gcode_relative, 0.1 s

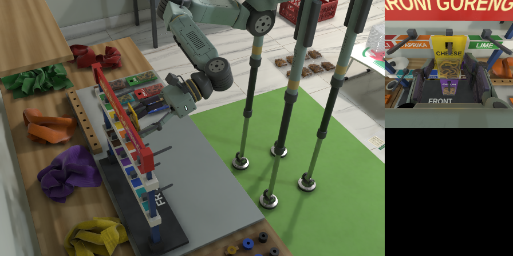R 816 395 1035, 94 3 -33, 3 -100 0, 66. Base. Camera 1017 1165 1742, -31 -67 -68, -91 41 0

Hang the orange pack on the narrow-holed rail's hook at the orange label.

G4 P0
